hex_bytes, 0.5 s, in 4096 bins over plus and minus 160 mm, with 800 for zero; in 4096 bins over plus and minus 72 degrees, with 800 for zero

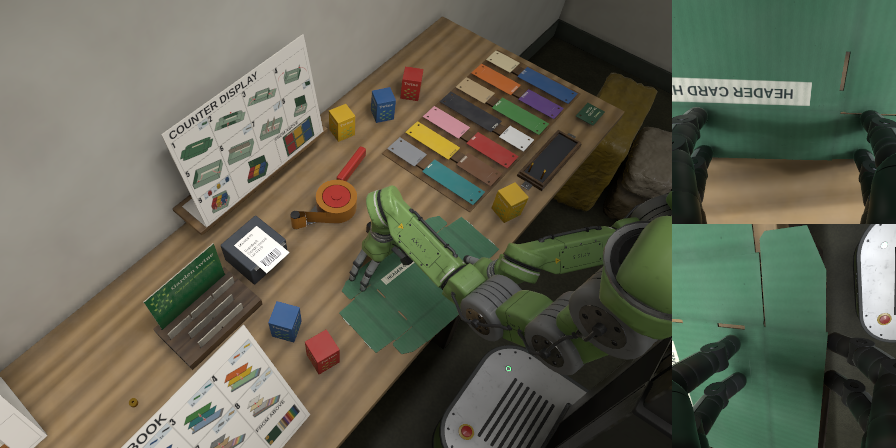R 315 1266 640, -22 94 26, 61 34 -71, 70, tips 18 -43 147, 18 43 146, -18 43 146, -18 -43 146. L 98 1258 699, 0 100 0, -76 0 -65, 126, tips 19 72 148, 18 -72 147, -18 -73 147, -18 73 147. Base. Camera 1272, -1 84 55, 100 1 0

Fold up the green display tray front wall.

7FB6585838008008007098008008008008008008008008008008008008018017FF8008008000007FB8147E68007EF7F38007F57ED800800800800800800
